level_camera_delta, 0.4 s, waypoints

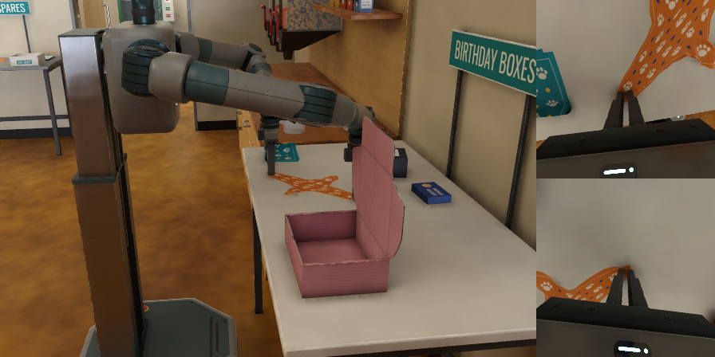R 273 661 1548, -1 100 0, 5 0 -100, 11. L 2 661 1793, 1 100 0, 5 0 -100, 10. Base. Camera 1474, -1 36 93, 100 1 0

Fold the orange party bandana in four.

R484456504499474499503 L518458492501526501503 B500500500
